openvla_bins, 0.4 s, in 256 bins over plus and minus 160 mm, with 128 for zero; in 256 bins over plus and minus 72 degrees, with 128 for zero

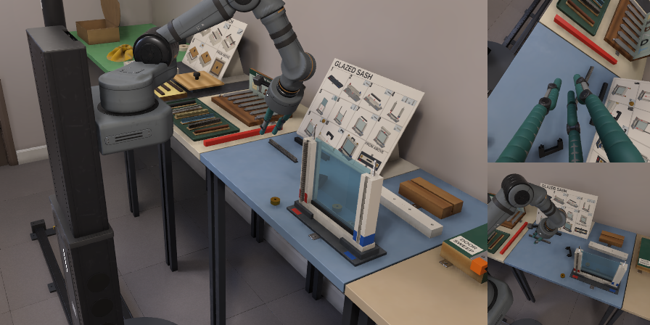R 77 -110 1620, -23 50 84, -15 -87 47, 32. Base. Camera 769, 1 -89 -45

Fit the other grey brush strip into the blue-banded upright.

157 118 169 108 108 83 63 128 128 128
